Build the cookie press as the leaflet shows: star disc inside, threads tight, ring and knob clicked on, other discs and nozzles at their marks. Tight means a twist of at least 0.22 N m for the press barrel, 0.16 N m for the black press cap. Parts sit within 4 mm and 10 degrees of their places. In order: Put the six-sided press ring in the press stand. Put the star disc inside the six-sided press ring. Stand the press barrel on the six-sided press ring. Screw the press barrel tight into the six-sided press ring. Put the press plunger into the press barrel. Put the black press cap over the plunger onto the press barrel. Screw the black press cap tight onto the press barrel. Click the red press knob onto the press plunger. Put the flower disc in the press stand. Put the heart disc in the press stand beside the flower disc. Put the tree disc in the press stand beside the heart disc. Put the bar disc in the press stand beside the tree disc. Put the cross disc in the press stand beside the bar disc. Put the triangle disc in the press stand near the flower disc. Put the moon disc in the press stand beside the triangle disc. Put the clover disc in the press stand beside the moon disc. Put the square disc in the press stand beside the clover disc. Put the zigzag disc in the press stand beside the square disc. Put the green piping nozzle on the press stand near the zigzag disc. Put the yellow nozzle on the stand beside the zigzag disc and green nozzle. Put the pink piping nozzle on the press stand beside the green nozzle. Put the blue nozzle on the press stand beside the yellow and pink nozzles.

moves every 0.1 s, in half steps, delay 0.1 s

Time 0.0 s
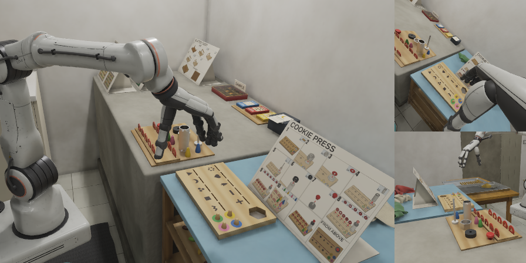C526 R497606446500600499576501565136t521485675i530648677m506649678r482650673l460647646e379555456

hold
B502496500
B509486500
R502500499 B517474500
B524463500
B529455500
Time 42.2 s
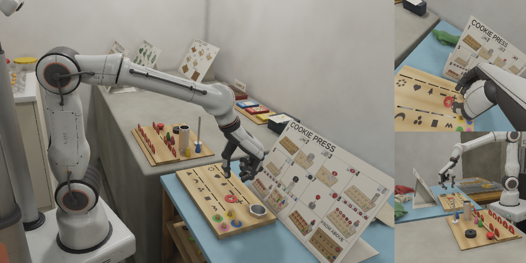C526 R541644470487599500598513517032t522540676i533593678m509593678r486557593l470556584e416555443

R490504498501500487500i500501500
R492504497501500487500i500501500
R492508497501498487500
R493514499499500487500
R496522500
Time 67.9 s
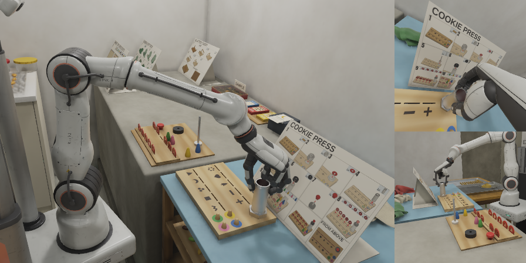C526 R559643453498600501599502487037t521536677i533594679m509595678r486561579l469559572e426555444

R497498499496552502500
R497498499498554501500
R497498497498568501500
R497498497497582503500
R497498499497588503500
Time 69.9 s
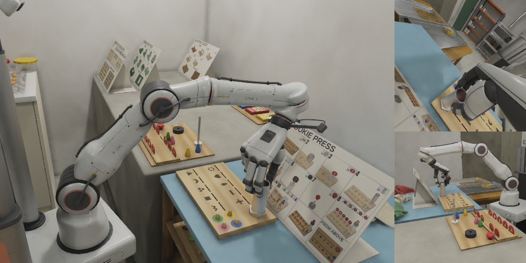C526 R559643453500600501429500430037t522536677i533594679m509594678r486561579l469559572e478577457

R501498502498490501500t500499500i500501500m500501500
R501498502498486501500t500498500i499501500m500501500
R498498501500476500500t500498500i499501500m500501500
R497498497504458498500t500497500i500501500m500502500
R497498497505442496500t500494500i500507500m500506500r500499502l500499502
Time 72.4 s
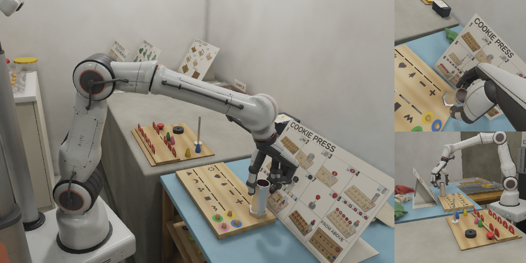C526 R559644453486598487574519564059t522526677i534606678m509606678r486557594l469555585e445558442

R496498502503424501500
R496500500503420501500
R496500500501414502500
R497500499500414504500
R496500500500414504500
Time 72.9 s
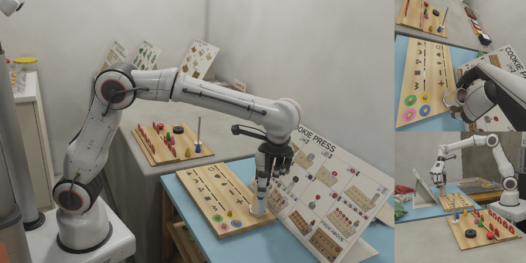C526 R559644453500598481509519598059t522526677i534606678m509606678r486557594l469555585e460564440

R496500500500414504500
R497500499500424504500
R497502499500442504500
R497500499500464504500
R497500499499484503500
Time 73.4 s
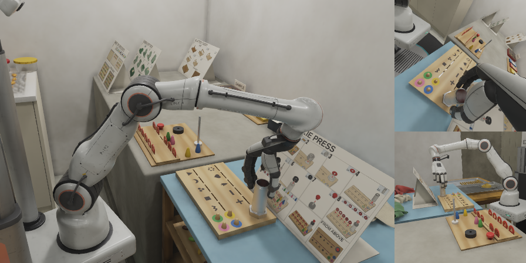C526 R559644453511598485445518581059t522526677i534606678m509607678r486557594l469555585e472571442

hold
hold
hold
R498498501500504500500t500505500i500496500m500495500
R498498501500506500500
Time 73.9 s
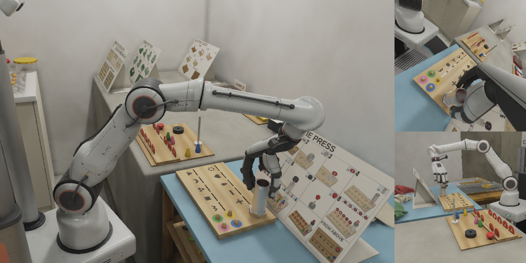C526 R559644453510598485442518579058t522527677i534606678m509606678r486557594l469555585e472571442

R497498499500508500500t500505500i500496500m500495500
R497498499500508500500t499504500i500496500m500495500
R497496499500512500500t499504500i500496500m500495500
R498498501500522500500t500504500i500496500m500495500
R500498500500542500500t500504500i500496500m500495500
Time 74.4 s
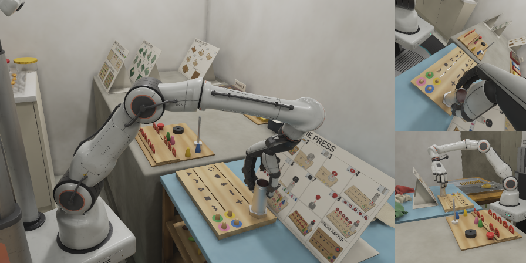C526 R559644453508598484450518585043t521534677i533599678m509598678r486557594l469555585e471570441

R500498500500560500500t501500500i500496501m500500499
R500498500501576497500t500501499i500501500m500498499
R500498500500584496500t501509498i500498499m500494498r500501498l501501498
R501498497500588496500t501517497i499494498m500491498r500500496l501501496
R501498497500588496500t502522495i499490498m500488497r500500496
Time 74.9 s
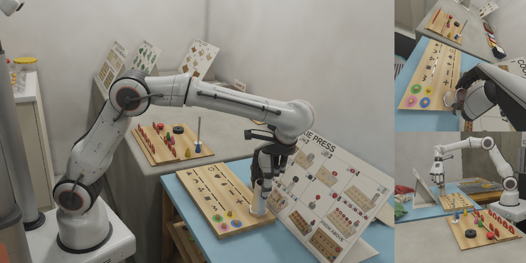C526 R559645453496598481513519597040t521535676i534597678m509597678r486557593l470556584e458563440

R499496498500584496500m500488496r500500496l501501496
R499498498500580496500t502521495i499490498r500500496l501501496
R499498498498576496500r500500496
R497496499498572496500m499488496r500501496l500501497
R497496499498568496500r499501496l500501497
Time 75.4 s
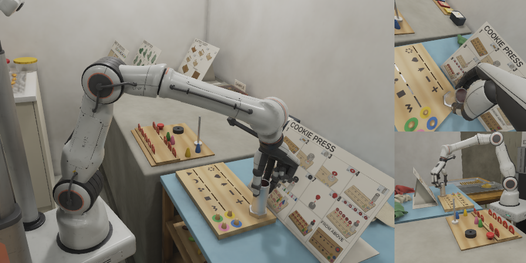C526 R559645453484598489577519561038t521537676i534596678m509596678r486557586l470557577e444558442

R497496499498566496500
R497496499497564499500r499501496l500501497
R497496499497562499500
R499496498497564499500
R497496499497564499500r500502499l500501499
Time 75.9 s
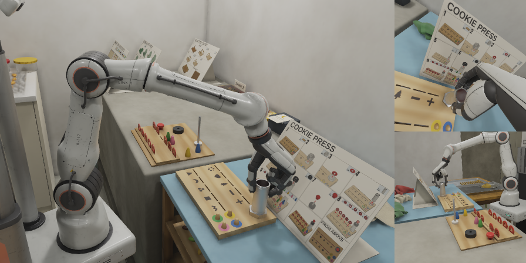C526 R559645453482598500598518505038t521537677i534596678m509597678r486558581l469559573e436556444

R497496499498566501500
R497496499498568501500
R497496499496572502500t502520495r500502499
R497496499496578502500
R497496497498590501500
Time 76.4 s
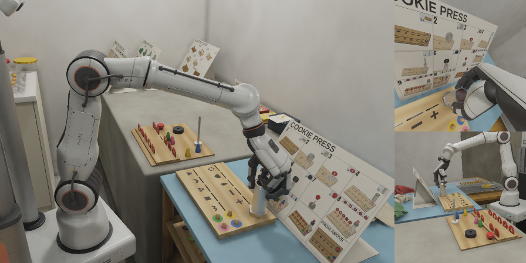C526 R559645453485598511580518443038t521537677i534596678m509597678r486561580l469560572e439557446

R497496497499598503500
R497496499497600503500
R496496500497604503500
R496496500499608503500
R496496500500604504500
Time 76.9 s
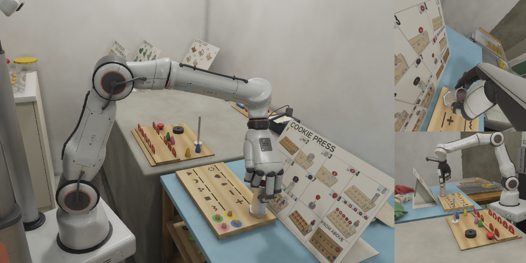C526 R559645453501599517500517401038t522537677i534596678m509596678r486561579l469560572e455562452

R496496500502606504500
R496496502502606504500
R496496502502604504500
R496496502501606502500
R496496502503606501500
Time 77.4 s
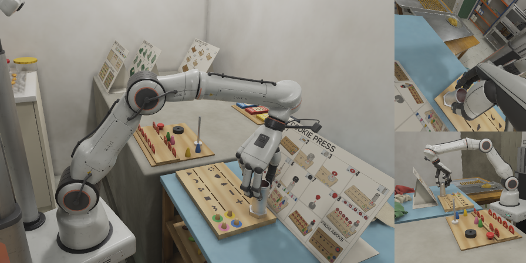C526 R559645453515599508417517447038t522537677i534596678m509597678r486561579l469560572e474573452

R497496503503602501500
R496496502502590499500
R496496502502582499500
R498496501504566498500
R498496501504546498500
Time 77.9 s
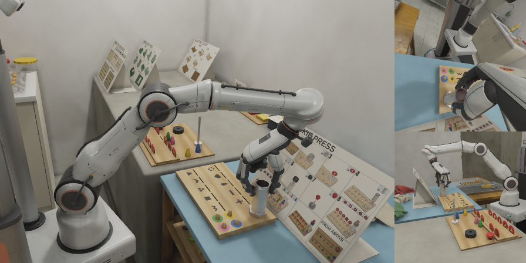C526 R559645453516599493406517530038t521537677i534596678m509596678r486561579l469560572e478576446

R497496499502522499500
hold
Rt501517496i498492498m500490497
R497496499501500497500t500515496i498493498m500491497
Rt500514497
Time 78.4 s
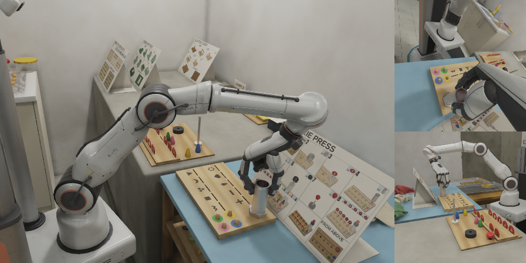C526 R559645453515599491412517543038t521537677i534596678m509596678r486561579l469560572e478576445

hold
Rt501514497i499493498
hold
hold
R497494499
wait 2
R497494499500496500500t500507499i500496500m500496499
R497494499500492500500t500499500i500499500m500499500
